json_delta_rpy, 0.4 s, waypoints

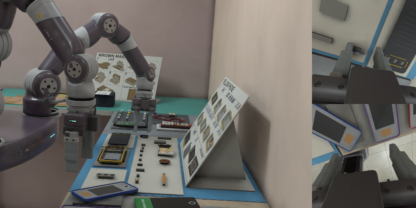R 354 -224 123, 0 0 -100, 0 -100 0, 94. L 367 446 38, 4 -27 -96, -94 -33 5, 42. Base. Camera 694 -1142 455, -17 97 -19, 98 18 5

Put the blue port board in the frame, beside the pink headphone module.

{"right": {"position": {"x": 0.1, "y": 0.0, "z": -0.1}}, "left": {"position": {"x": 3.8, "y": 27.9, "z": -4.8}, "rotation": {"roll": -0.9, "pitch": -3.4, "yaw": -9.0}}, "base": {"forward": 0.0, "left": -0.1, "turn_left": 0.0}}
